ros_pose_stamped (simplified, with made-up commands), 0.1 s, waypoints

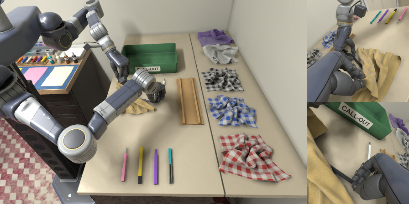R 533 17 18, 0 0 -100, 26 97 0, 0, tips 15 42 123, 20 55 125, 4 56 125, -13 51 122, -28 53 109. L 379 90 92, -1 -19 -98, -84 53 -9, 0, tips 17 -40 125, 23 -53 127, 8 -50 126, -12 -47 122, -27 -49 109. Base. Camera 602 -637 641, -7 71 -70, 100 4 -7
right_pose: {position: {x: 0.5332, y: 0.0167, z: 0.0179}, orientation: {x: -0.130, y: -0.991, z: -0.002, w: 0.001}}
right_gripper: {position: 0.0000}
right_thumb: {thumb_x: 0.0151, thumb_y: 0.0418, thumb_z: 0.1229}
right_index: {index_x: 0.0204, index_y: 0.0551, index_z: 0.1247}
right_middle: {middle_x: 0.0044, middle_y: 0.0558, middle_z: 0.1248}
right_ring: {ring_x: -0.0126, ring_y: 0.0513, ring_z: 0.1215}
right_little: {little_x: -0.0276, little_y: 0.0529, little_z: 0.1091}
left_pose: {position: {x: 0.3787, y: 0.0897, z: 0.0922}, orientation: {x: 0.477, y: -0.874, z: 0.081, w: 0.052}}
left_gripper: {position: 0.0000}
left_thumb: {thumb_x: 0.0168, thumb_y: -0.0402, thumb_z: 0.1250}
left_index: {index_x: 0.0225, index_y: -0.0531, index_z: 0.1265}
left_middle: {middle_x: 0.0080, middle_y: -0.0499, middle_z: 0.1257}
left_ring: {ring_x: -0.0122, ring_y: -0.0472, ring_z: 0.1220}
left_little: {little_x: -0.0273, little_y: -0.0494, little_z: 0.1094}
base: {forward: 0.0000, left: 0.0000, turn_left: 0.000}

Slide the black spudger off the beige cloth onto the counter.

right_pose: {position: {x: 0.5330, y: 0.0158, z: 0.0127}, orientation: {x: -0.130, y: -0.991, z: 0.000, w: -0.003}}
right_thumb: {thumb_x: 0.0153, thumb_y: 0.0443, thumb_z: 0.1228}
right_index: {index_x: 0.0211, index_y: 0.0541, index_z: 0.1238}
right_middle: {middle_x: 0.0044, middle_y: 0.0539, middle_z: 0.1241}
right_ring: {ring_x: -0.0126, ring_y: 0.0526, ring_z: 0.1216}
right_little: {little_x: -0.0274, little_y: 0.0538, little_z: 0.1091}
left_pose: {position: {x: 0.3648, y: 0.0933, z: 0.0935}, orientation: {x: 0.472, y: -0.876, z: 0.075, w: 0.059}}
left_gripper: {position: 0.0005}
left_thumb: {thumb_x: 0.0204, thumb_y: -0.0803, thumb_z: 0.1023}
left_index: {index_x: 0.0182, index_y: -0.0276, index_z: 0.1139}
left_middle: {middle_x: 0.0054, middle_y: -0.0387, middle_z: 0.1196}
left_ring: {ring_x: -0.0122, ring_y: -0.0479, ring_z: 0.1212}
left_little: {little_x: -0.0272, little_y: -0.0494, little_z: 0.1094}
base: {forward: 0.0000, left: 0.0002, turn_left: 0.000}
